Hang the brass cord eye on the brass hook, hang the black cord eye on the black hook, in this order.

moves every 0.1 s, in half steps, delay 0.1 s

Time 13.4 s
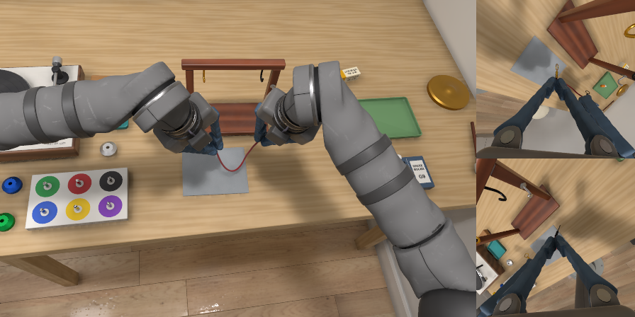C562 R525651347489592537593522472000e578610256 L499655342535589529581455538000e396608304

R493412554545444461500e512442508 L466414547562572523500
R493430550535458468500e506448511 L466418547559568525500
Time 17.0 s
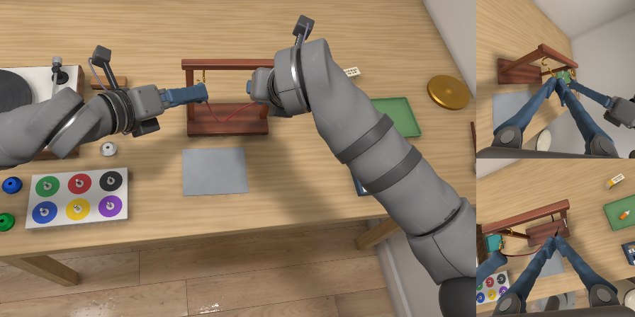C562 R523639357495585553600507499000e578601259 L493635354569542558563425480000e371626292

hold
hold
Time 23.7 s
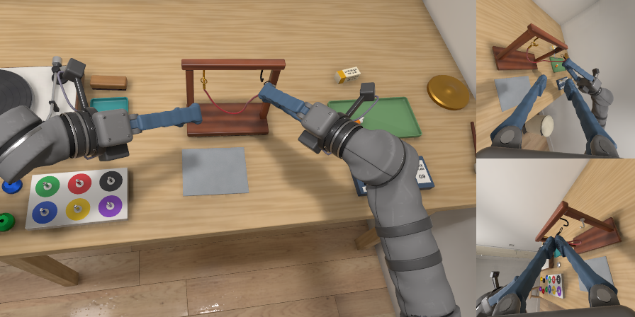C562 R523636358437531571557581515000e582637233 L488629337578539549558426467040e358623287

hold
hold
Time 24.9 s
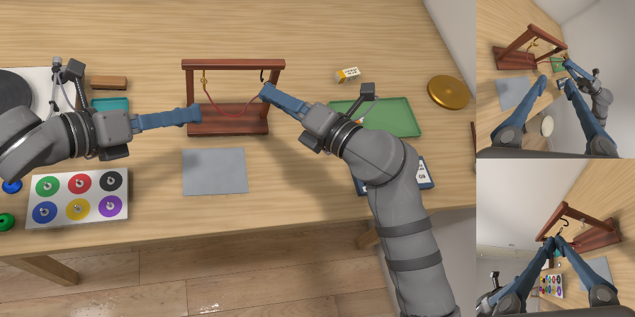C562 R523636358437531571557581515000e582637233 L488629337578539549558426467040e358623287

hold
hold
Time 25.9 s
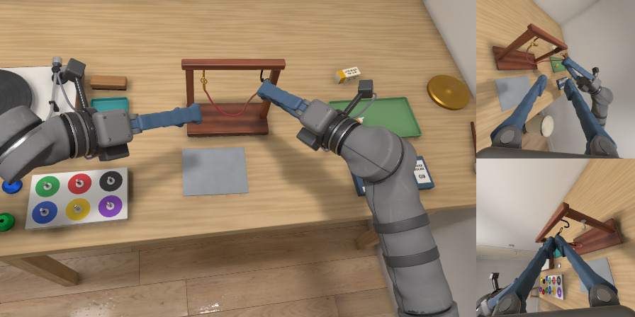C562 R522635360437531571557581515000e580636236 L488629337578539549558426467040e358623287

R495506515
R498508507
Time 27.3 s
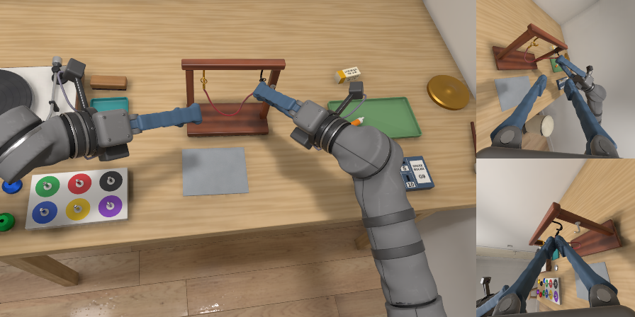C562 R521642363437531571557581515000e578638236 L488629337578539549558426467040e358623287

hold
hold
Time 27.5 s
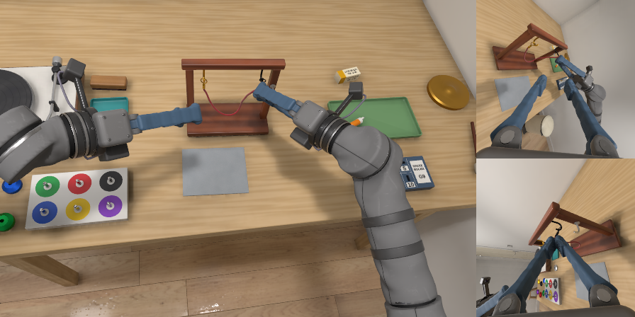C562 R521642363437531571557581515000e578638236 L488629337578539549558426467040e358623287

hold
hold
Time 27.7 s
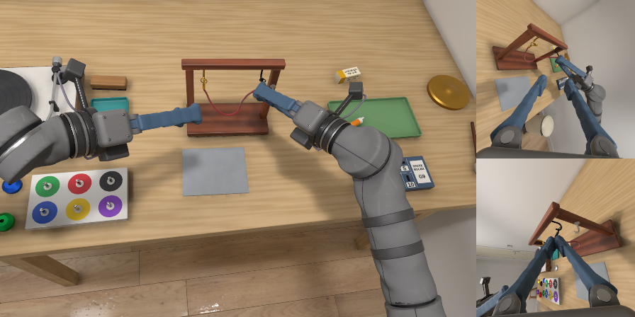C562 R521642363437531571557581515000e578638236 L488629337578539549558426467040e358623287

R500502500500500500513
hold
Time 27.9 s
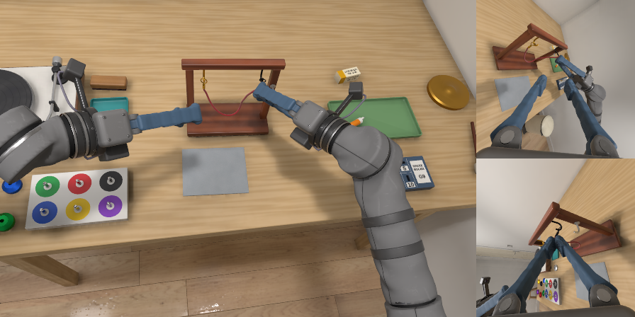C562 R521642363437531571557581515000e578638236 L488629337578539549558426467040e358623287

hold
hold
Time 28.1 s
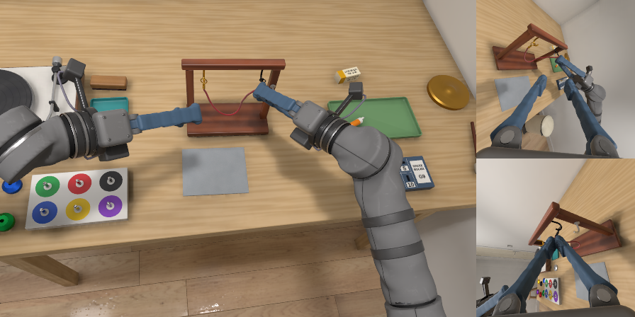C562 R521642363437531571557581515000e578639236 L488629337578539549558426467040e358623287

hold
hold
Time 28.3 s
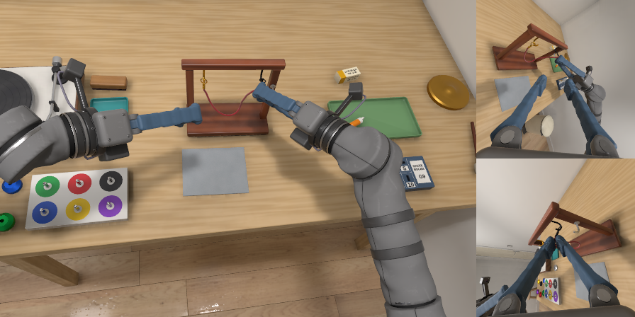C562 R521642363437531571557581515013e578639236 L488629337578539549558426467040e358623287

R499498498
R498494494
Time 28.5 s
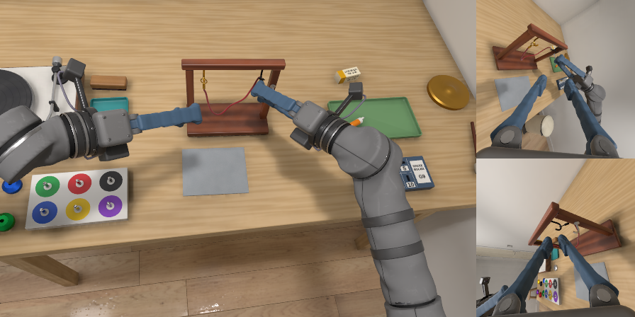C562 R521642363437531571557581515013e578639236 L488629337578539549558426467040e358623287

R498486484
R498476467
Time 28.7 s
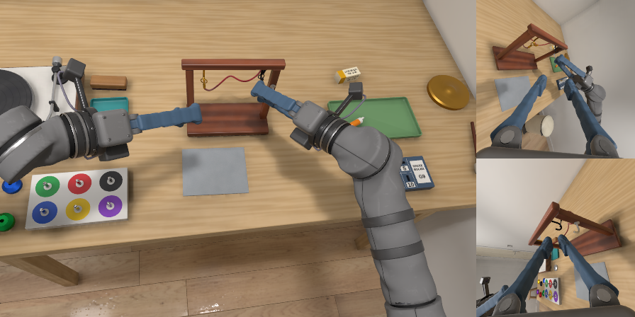C562 R521642363437531571557581515013e578638236 L488629337578539549558426467040e358623287

R500466449500500500527
R505456428
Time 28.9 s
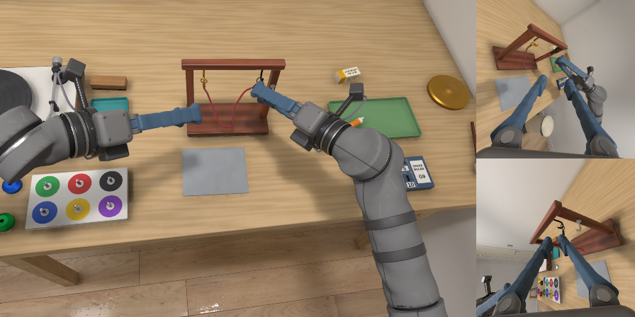C562 R521640360437531571557581515013e580638233 L488629337578539549558426467040e358623287

R512450414
R519446409
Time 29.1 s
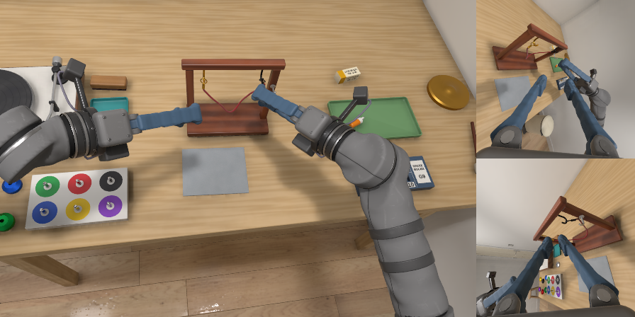C562 R522635353437531572557581515034e584637228 L488629337578539549558426467040e358623287

R521452419
R517464442
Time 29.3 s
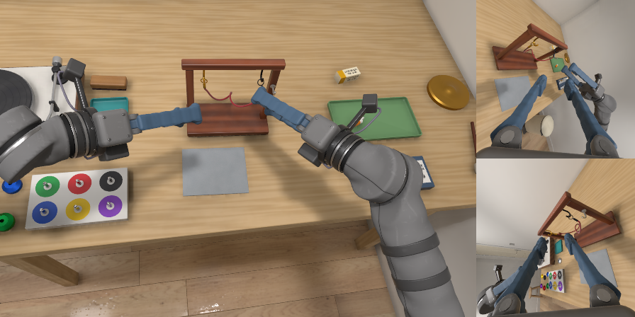C562 R523631346438531572557581515040e588635223 L488629337578539549558426467040e358623287

R511480466
hold
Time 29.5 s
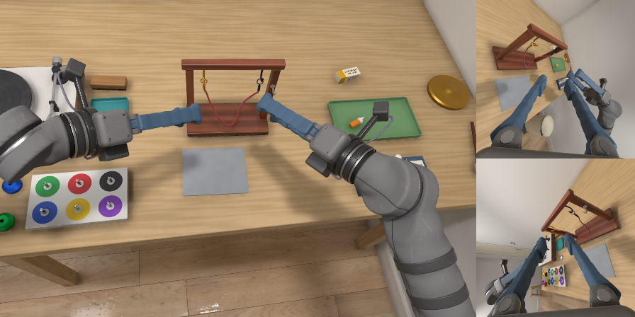C562 R524629343438531572557581515040e590634220 L488629337578539549558426467040e358623287

hold
R499500498
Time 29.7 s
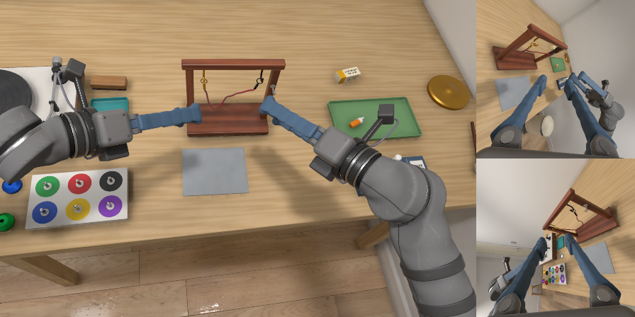C562 R525629342437531571557581515040e591634220 L488629337578539549558426467040e358623287

hold
hold
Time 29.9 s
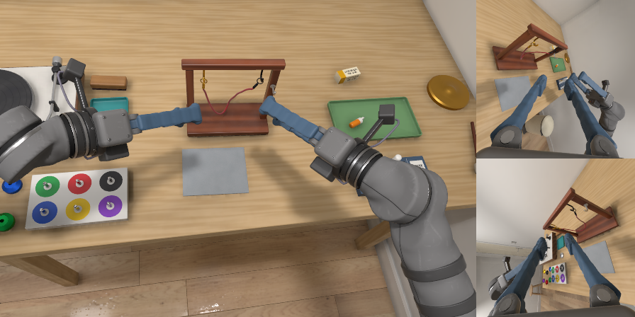C562 R525629342437531571557581515040e591634220 L488629337578539549558426467040e358623287

hold
hold
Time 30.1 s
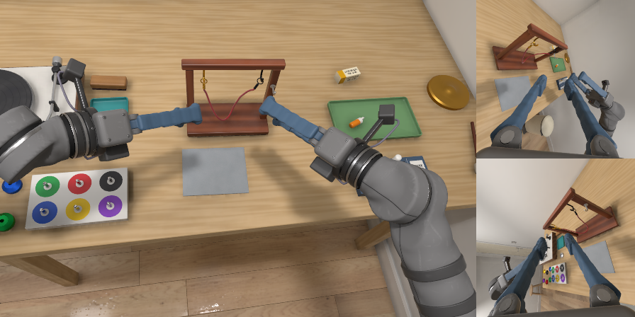C562 R525629341437531571557581515040e591634220 L488629337578539549558426467040e358623287

hold
hold
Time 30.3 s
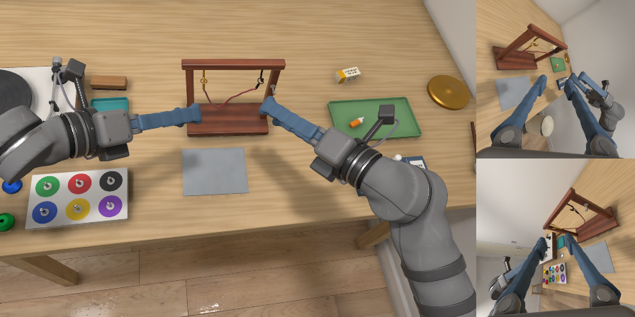C562 R524629341437531571557581515040e591634220 L488629337578539549558426467040e358623287

hold
hold
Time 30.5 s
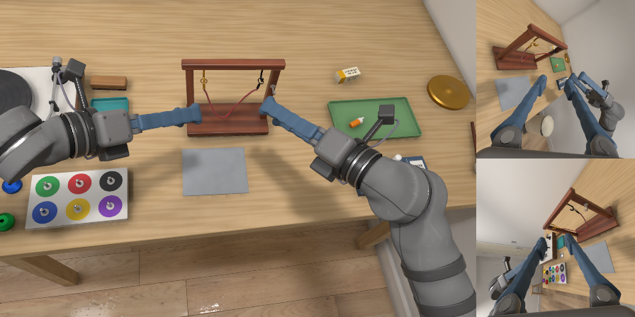C562 R524629341437531571557581515040e591634220 L488629337578539549558426467040e358623287

hold
hold
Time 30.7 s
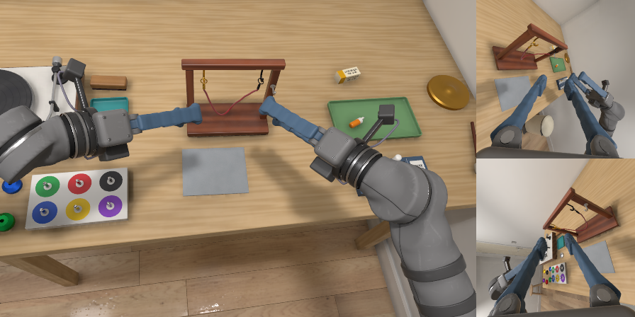C562 R524629341437531571557581515040e591634220 L488629337578539549558426467040e358623287

hold
hold
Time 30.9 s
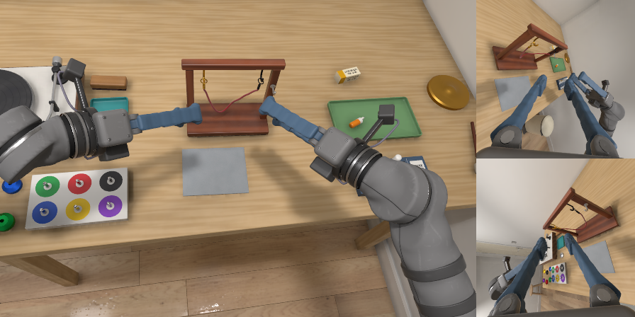C562 R524629341437531571557581515040e591634220 L488629337578539549558426467040e358623287

hold
hold
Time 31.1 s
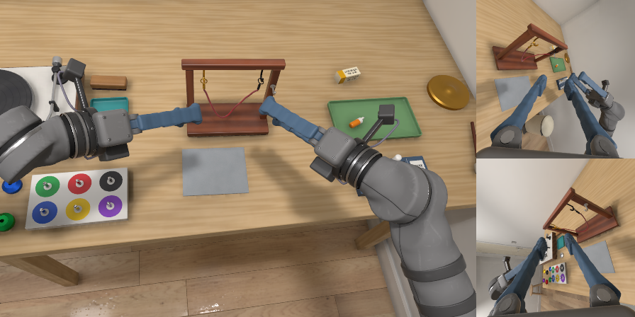C562 R524629341437531571557581515040e591634220 L488629337578539549558426467040e358623287

hold
hold
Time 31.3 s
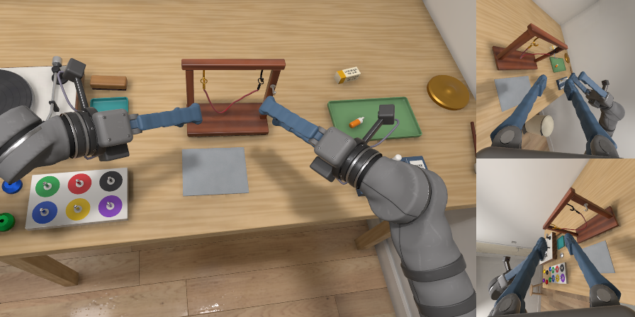C562 R524629341437531571557581515040e591634220 L488629337578539549558426467040e358623287

hold
hold
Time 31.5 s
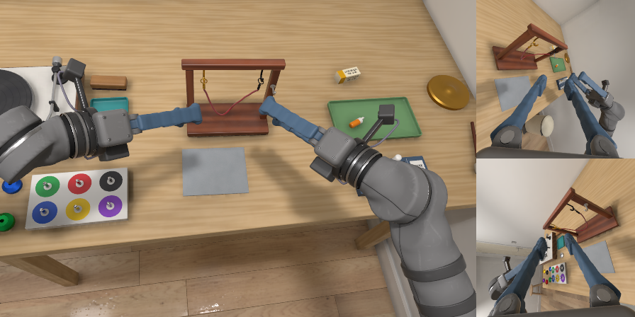C562 R524629341437531571557581515040e591634220 L488629337578539549558426467040e358623287

hold
hold
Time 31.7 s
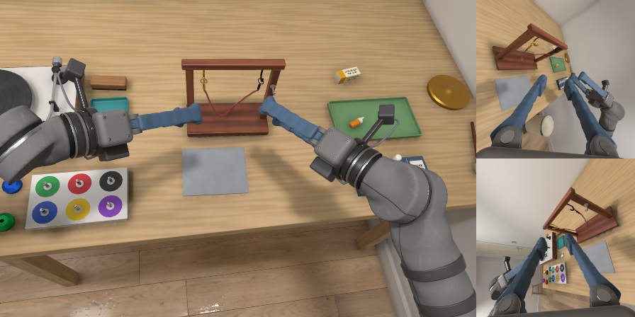C562 R524629341437531571557581515040e591634220 L488629337578539549558426467040e358623287

hold
hold
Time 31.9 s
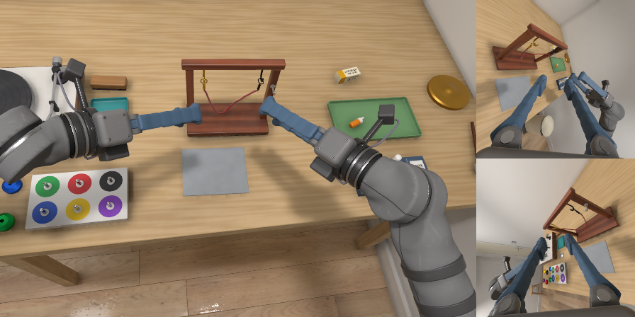C562 R524629341437531571557581515040e591634220 L488629337578539549558426467040e358623287

hold
hold
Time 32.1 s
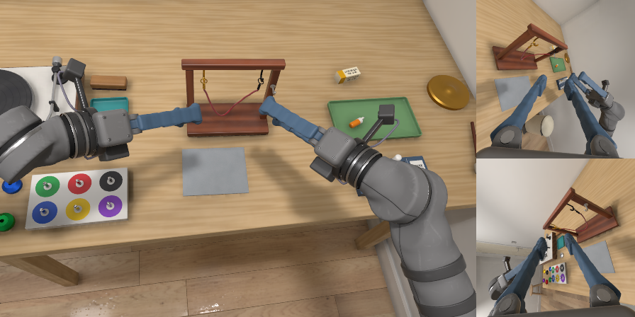C562 R524629341437531571557581515040e591634220 L488629337578539549558426467040e358623287

hold
hold
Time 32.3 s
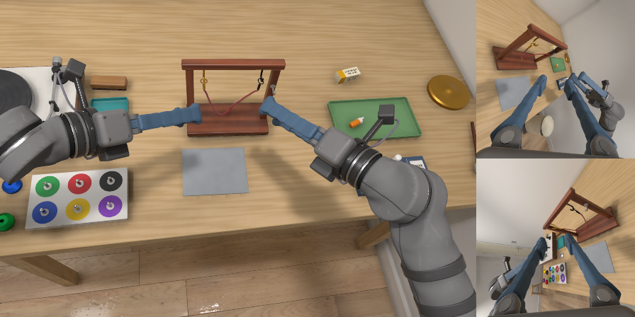C562 R524629341437531571557581515040e591634220 L488629337578539549558426467040e358623287

hold
hold
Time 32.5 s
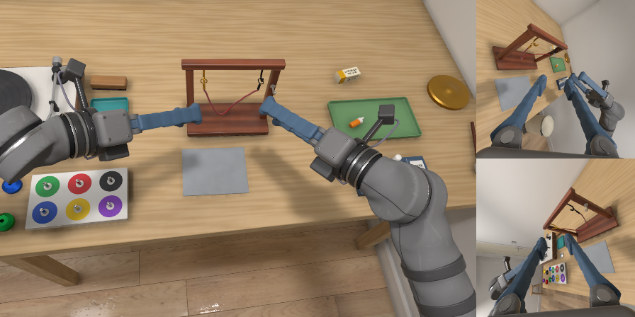C562 R524629341437531571557581515040e591634220 L488629337578539549558426467040e358623287

done
